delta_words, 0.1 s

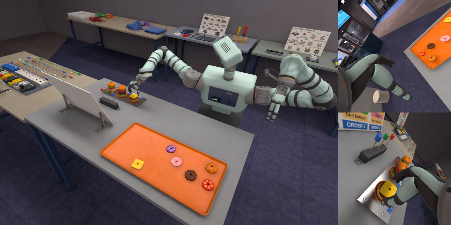R -219 695 1130, -1 100 0, -86 -1 51, 58, tips 13 4 105, 18 74 105, 4 75 106. L 439 451 615, 0 100 0, 45 0 90, 81, tips 13 10 103, 18 -89 104, 3 -90 105. Base. Camera 782, 2 61 80, 100 -4 0

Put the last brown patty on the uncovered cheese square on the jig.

R right 22 up 12 near 44 ccw 5 open 8t500497500i500504500m500503500 L down 1 near 1
